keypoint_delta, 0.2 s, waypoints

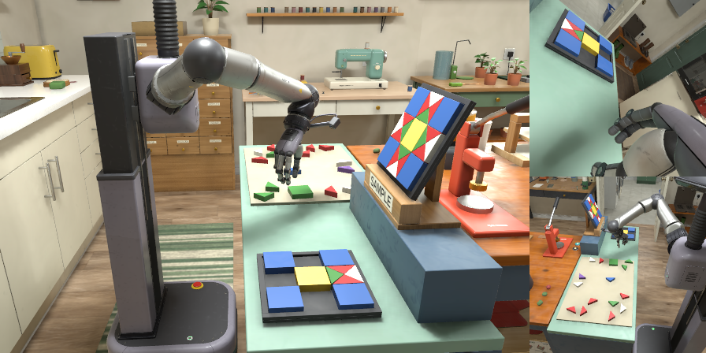R 61 371 967, 0 100 -1, -52 -1 -86, 34, tips 13 16 105, 20 63 106, 5 63 105, -8 34 55. Base. Camera 1269, 0 36 93, 100 0 0

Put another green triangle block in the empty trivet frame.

R486503553505499505492500502t500499500i500500500m500501500r500500501 B500500500
